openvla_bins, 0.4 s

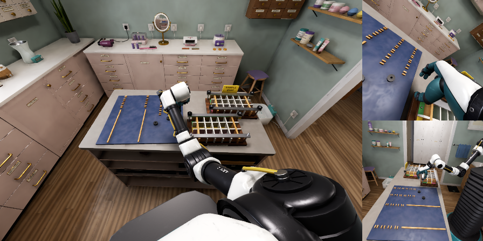R -5 -80 793, 1 65 76, 8 -76 64, 45, tips 15 17 125, 23 77 125, 6 77 125, -10 41 66, -21 39 60. Base. Head -26 48. Camera 674, 0 -67 -75

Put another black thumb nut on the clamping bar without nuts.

96 124 133 127 79 73 120 128 128 128 128 128 128 128 128 128 128 128 128 128 128 128 128 128 128 128 128
